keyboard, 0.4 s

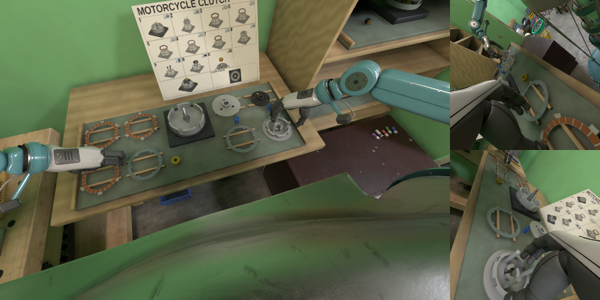R 205 466 353, 0 100 1, -93 -1 36, 61, tips 15 9 124, 24 85 125, 6 85 125. L -338 452 188, -9 96 28, -96 0 -29, 58, tips 15 -9 124, 24 -81 126, 6 -84 125. Base. Camera 531, 0 89 46, 100 0 0

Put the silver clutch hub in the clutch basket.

R> a1 f30 L> x32 thumb 0 -11 0 index 0 12 0 middle 0 15 0
